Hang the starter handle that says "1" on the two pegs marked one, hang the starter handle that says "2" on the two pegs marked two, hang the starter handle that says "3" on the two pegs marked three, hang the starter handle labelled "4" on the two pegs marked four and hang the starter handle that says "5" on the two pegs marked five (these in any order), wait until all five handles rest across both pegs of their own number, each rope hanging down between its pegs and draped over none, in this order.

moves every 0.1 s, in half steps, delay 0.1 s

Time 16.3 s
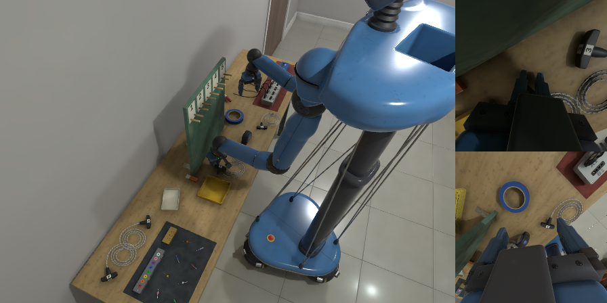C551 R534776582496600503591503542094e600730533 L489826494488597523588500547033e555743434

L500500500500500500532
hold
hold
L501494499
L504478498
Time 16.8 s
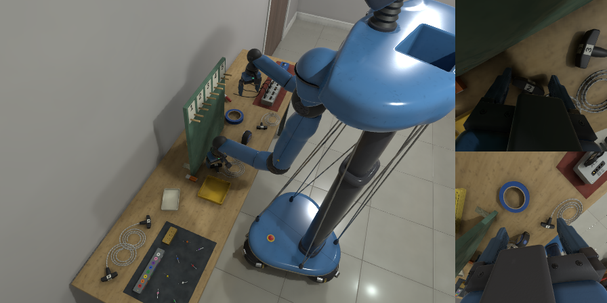C551 R534776582496600503591503542094e600730533 L489826494488597523588500547072e555743434

L507462495
L511450494
L517446494
L518446492
L517456491
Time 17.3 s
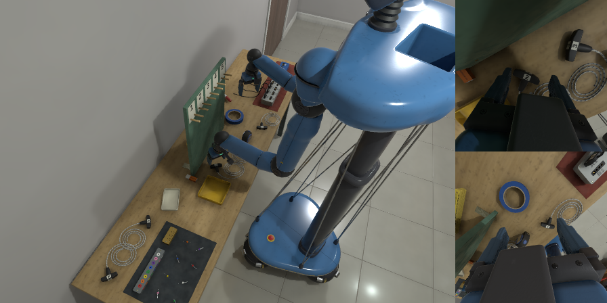C551 R534776582496600503591503542094e600730533 L492813492488597523588500547072e561744429

L508476497
hold
hold
hold
L495524490500516500512
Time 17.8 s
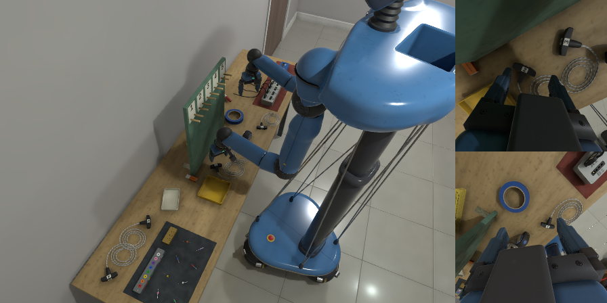C551 R534776582496600503591503542094e600730533 L493809492488597523588500547072e562744428

L489546482500530500500
L487552488501532501500
L490548496501526501500
L494540500500514500500
L497532500
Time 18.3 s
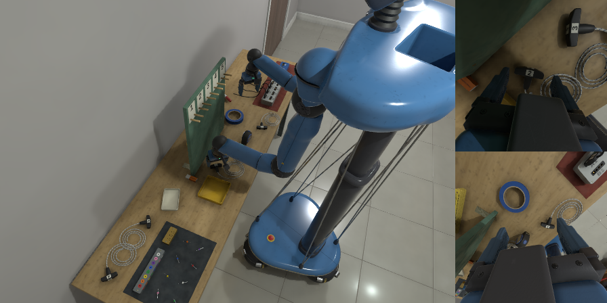C551 R534776582496600503591503542094e600730533 L491821489494596525597500526084e558743431

L500524500
L500516500
L501508499
L500502500
hold
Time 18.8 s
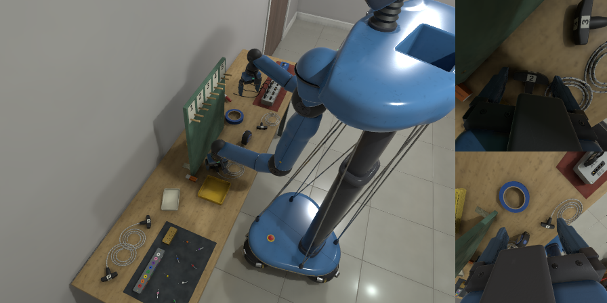C551 R534776582496600503591503542094e600730533 L491826489494597525597500525084e557743432

L500500500500502500460
L501500499500502500460
L500500500500500500460
L501500501500498500460
L500500500500500500460
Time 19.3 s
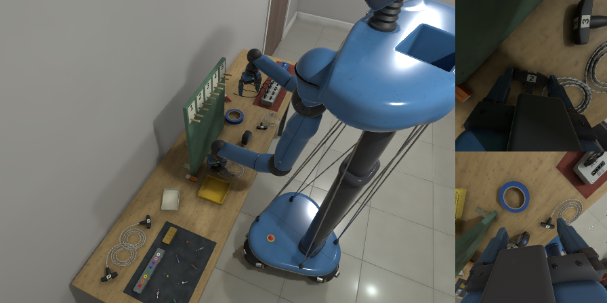C551 R534776582496600503591503542094e600730533 L491826489494597525597500525065e557743432

L501500499500500500490
L500500500500500500490
L500500500500500500490
hold
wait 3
L506480497
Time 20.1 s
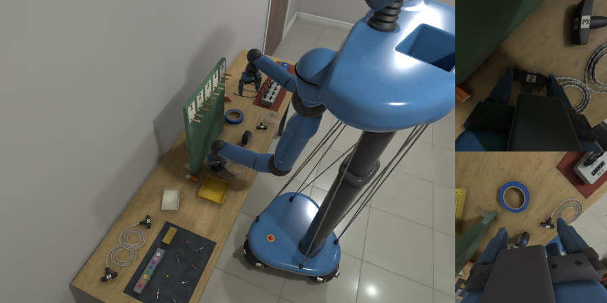C551 R534776582496600503591503542094e600730533 L491826489494597525597500525064e557743432

L511460497
L517444497500498503500
L521432495502496507500
L525424496506492514500
L528420502509486522500
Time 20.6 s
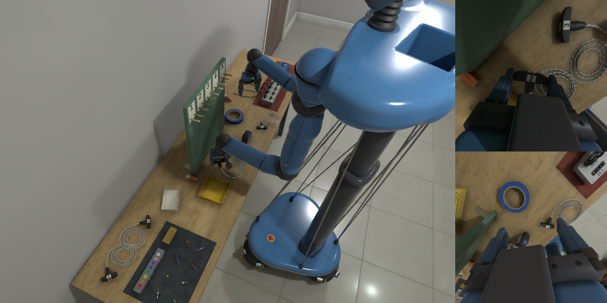C551 R534776582496600503591503542094e600730533 L496810488487595527596505528064e567744425

L524426503515482528500
L517432505518484528500
L513432507518484528500
L510428507519484529500
L509420505521486530500
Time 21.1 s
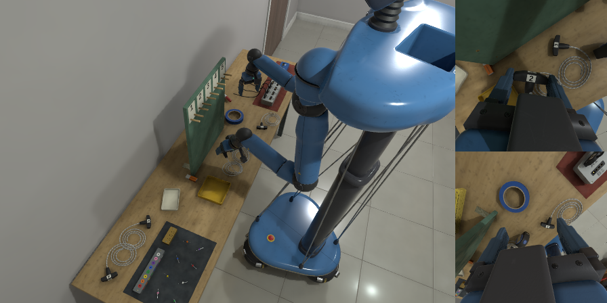C551 R534776582496600503591503542094e600730533 L500792489461585535587522544064e578742413

L506414505522488529500
L504408504522490529500
L502402504522490529500
L499400501522488529500
L497400500522488529500
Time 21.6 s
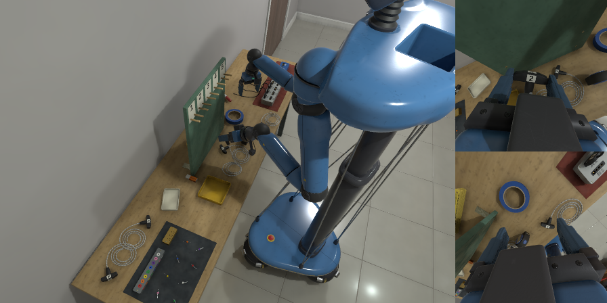C551 R534776582496600503591503542094e600730533 L502764490433559545572535561064e583736397

L496398502522488529500
L496400502524488527500
L496404502524488527500
L496406502525488526500
L497410500525488526500
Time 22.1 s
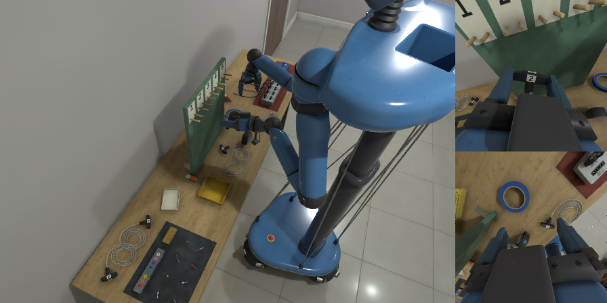C551 R534776582496600503591503542094e600730533 L501736491416529546554536576064e578735391

L497414500525488526500
L500414500526488524500
L504416498526490524500
L508416497526490524500
L511416497526490524500
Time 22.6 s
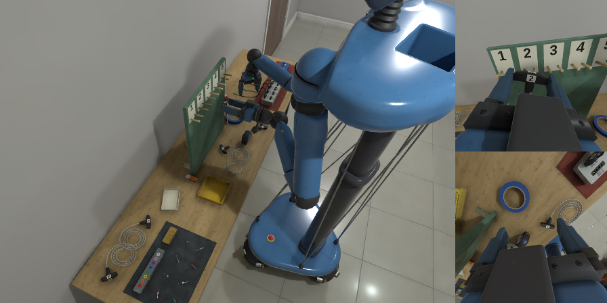C551 R534776582496600503591503542094e600730533 L501713490408497540538526589064e572736392

L515416495525492526500
L519414491525492526500
L524410486525490526500
L523418484525488523500
L510464493517496511500
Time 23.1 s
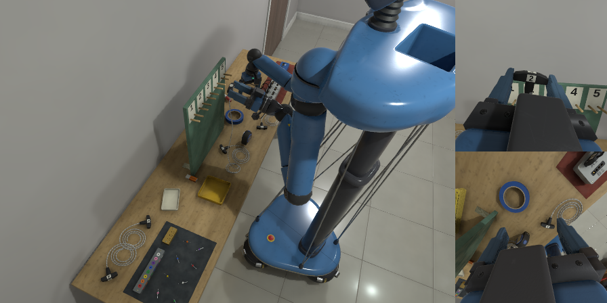C551 R534776582496600503591503542094e600730533 L507689487409467527525511596064e567739398

L492518503508506497500
L479566508502514486500
L474596511498516476500
L473604508496514475500
L477600504499512477500
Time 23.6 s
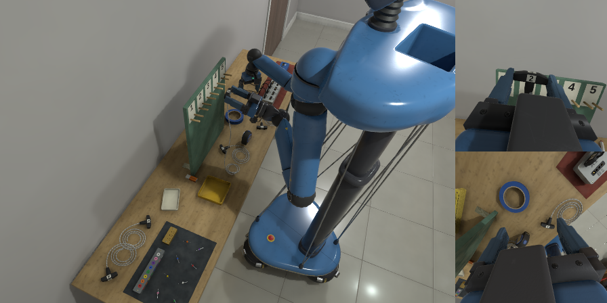C551 R534776582496600503591503542094e600730533 L502707489409479536536504593064e572737392

L482584502499508483500
L486562501500504489500
L492534500500502494500
hold
hold
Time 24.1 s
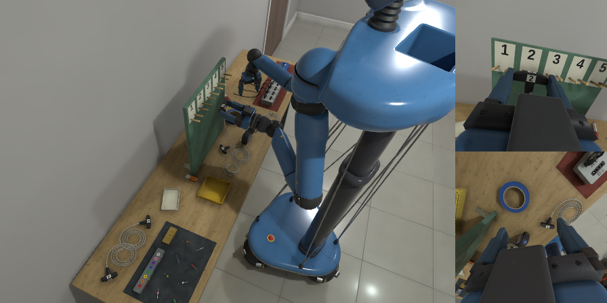C551 R534776582496600503591503542094e600730533 L498721490409487540540501592064e576735390

hold
hold
hold
L501498501
hold
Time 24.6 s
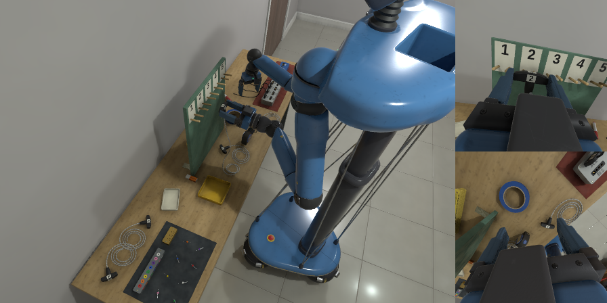C551 R534776582496600503591503542094e600730533 L498721489409487540540501592064e576735390

L500498500
hold
hold
hold
hold
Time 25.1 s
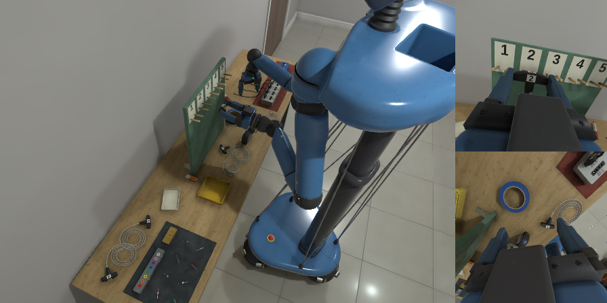C551 R534776582496600503591503542094e600730533 L498721490409487540540501592064e576735390

hold
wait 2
L472500510
L441502522501500501500
L432502527
L434506527
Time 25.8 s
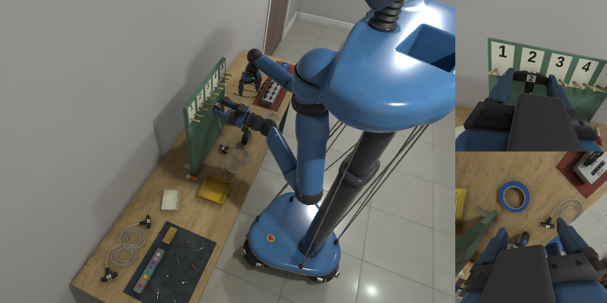C551 R534776582496600503591503542094e600730533 L490721493409486539540500592064e578737396

L446508523
L458506519
L469506512
L478506509
L487510505
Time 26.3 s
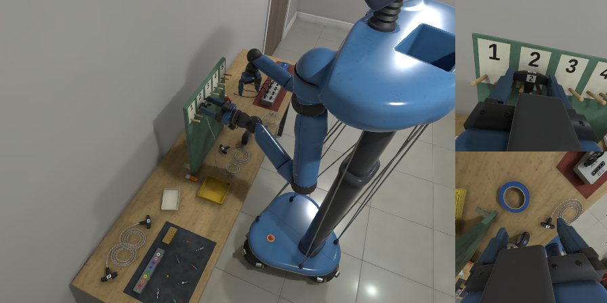C551 R534776582496600503591503542094e600730533 L477723498409486539540500592064e576741409

L493510502500500500514
L497506503500500500504
hold
L501500499
L501500499
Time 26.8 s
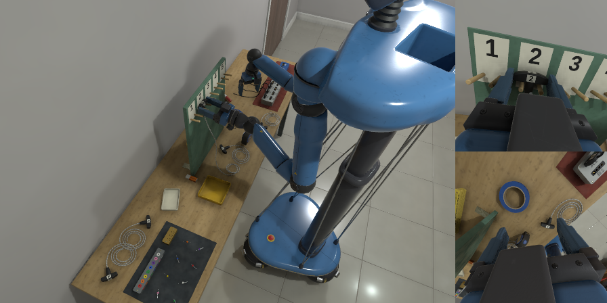C551 R534776582496600503591503542094e600730533 L476725499409486539540500592072e576742411

hold
hold
hold
hold
hold
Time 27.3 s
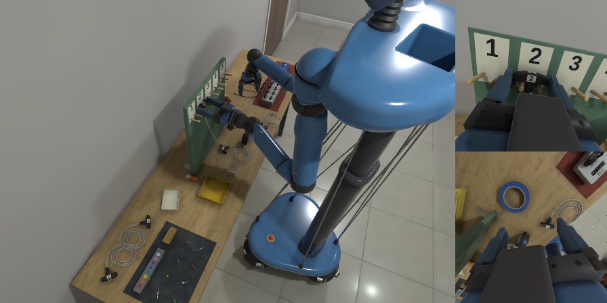C551 R534776582496600503591503542094e600730533 L476725499409486539540500592068e576741411

hold
hold
hold
L514498494
L528496488
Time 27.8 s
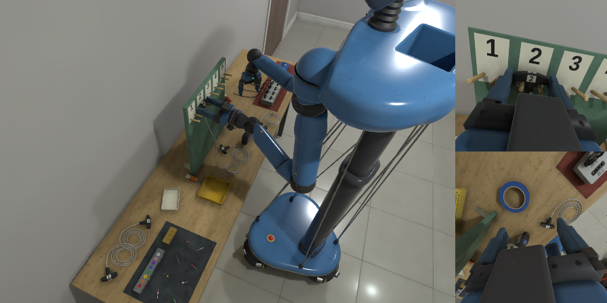C551 R534776582496600503591503542094e600730533 L476725498409486539540500592068e576741411

L540494483
L549494480501500499500
L546512483503496491500
L538534489505492483508
L517554502505488474500
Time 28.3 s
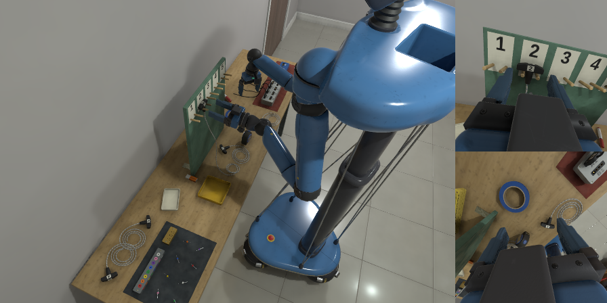C551 R534776582496600503591503542094e600730533 L488726494408490537538497593068e578739401

L501568517502486469516
L497574524500486467500
L501576523502486466500
L504572520502486466500
L508566518500486467500
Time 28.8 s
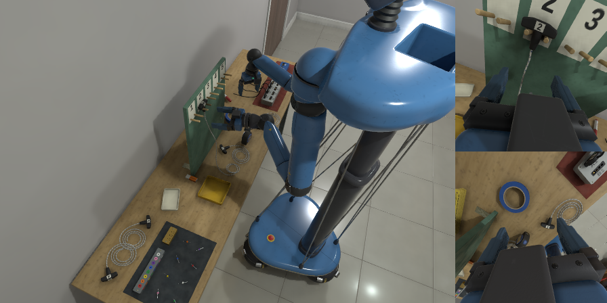C551 R534776582496600503591503542094e600730533 L489747499405521524521485597084e570742409

L512564517500486467500
L512562517502486466500
L513562518502484466500
L516560518500484467500
L518560519500484467500
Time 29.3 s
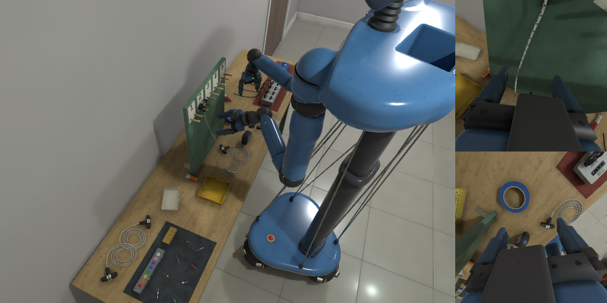C551 R534776582496600503591503542094e600730533 L493765504413549510500480598084e566743421

L518562522500484467500
L518562522499484469500
L518560519500484467500
L518558516500484467500
L518556516500484467500
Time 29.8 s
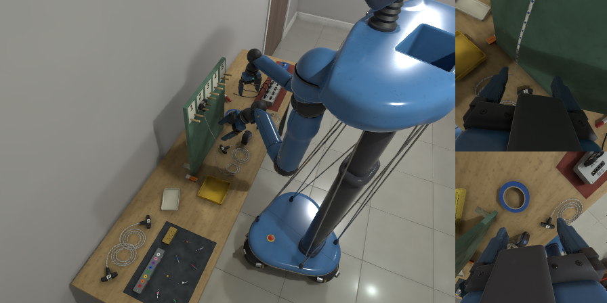C551 R534776582496600503591503542094e600730533 L498782509432573498479483596084e562743434

L520550513500484467500
L522546512500484467500
L520546511500484467500
L519544512502484469500
L519546515502484469500
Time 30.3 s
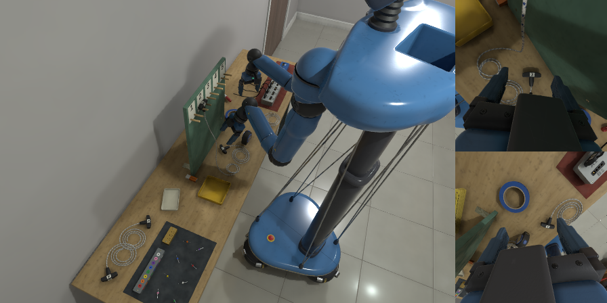C551 R534776582496600503591503542094e600730533 L503796513458590490460492591084e557741445

L516550515502484469500
L505552513501488476500
L496548510501492484500
L496528504
L499506501
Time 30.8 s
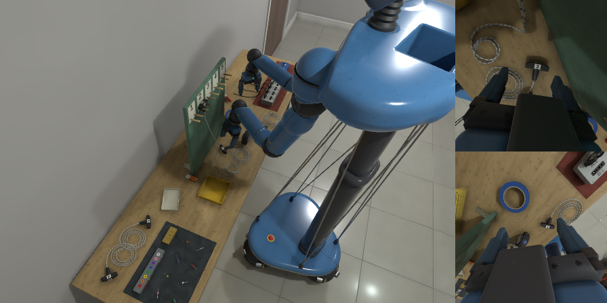C551 R534776582496600503591503542094e600730533 L504809516477596487450500587084e552739453

hold
hold
L489528506500502500500
L479556514
L481556512501502499500
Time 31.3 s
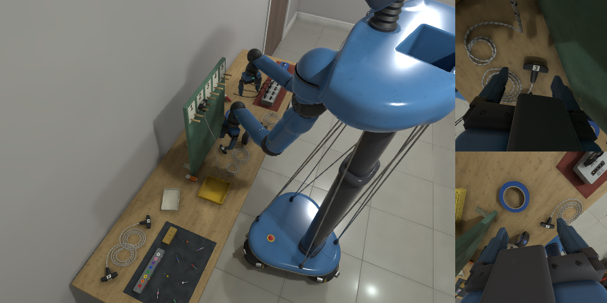C551 R534776582496600503591503542094e600730533 L502815518477596487451500587084e550737456

L486544506501502499500
L492534503500502500500
L499528501
L503522500
L500514500
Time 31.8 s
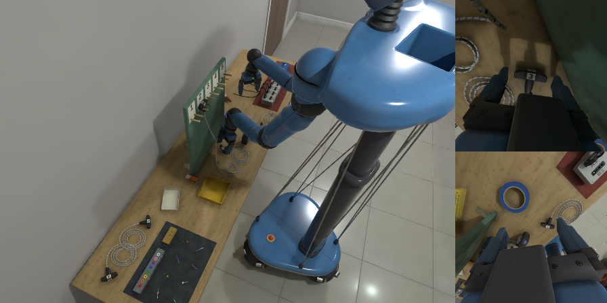C551 R534776582496600503591503542094e600730533 L500825519477597487452500588084e547735461

L500508500
hold
hold
L500498500500500500460
L500500500500500500460
